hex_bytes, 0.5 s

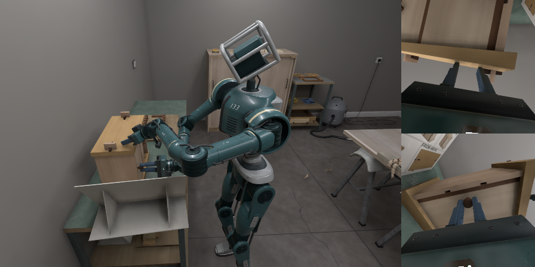R -292 692 882, -99 -2 -11, 2 -100 -1, 20. L -348 536 892, -83 48 29, -33 0 -94, 41. Base. Camera 840, 0 49 87, 100 0 0

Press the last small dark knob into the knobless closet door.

8057F984C800800800FF47FE8048058047F8808A72800800800
